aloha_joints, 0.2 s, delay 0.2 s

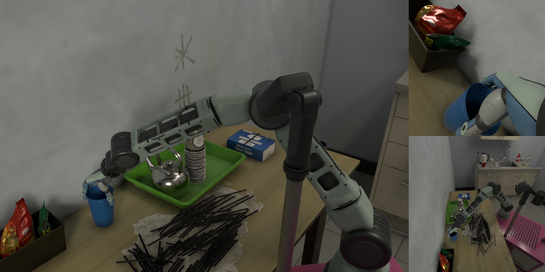R joints -61 34 18 84 -36 31 38, 501 678 100, 0 0 -100, 49 87 0, 76, tips 13 -6 104, 18 83 105, 3 83 105, -11 81 102, -23 80 90. Camera -521 488 852, 87 -12 -48, -13 -99 0
[-1.070, 0.595, 0.311, 1.462, -0.622, 0.535, 0.663, 0.95, 0.013, -0.006, 0.104, 0.018, 0.083, 0.105, 0.003, 0.083, 0.105, -0.011, 0.081, 0.102, -0.023, 0.080, 0.090]

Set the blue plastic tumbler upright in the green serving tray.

[-1.050, 0.568, 0.336, 1.450, -0.596, 0.574, 0.630, 0.77, 0.012, 0.007, 0.106, 0.017, 0.073, 0.107, 0.003, 0.079, 0.105, -0.010, 0.077, 0.103, -0.023, 0.079, 0.090]
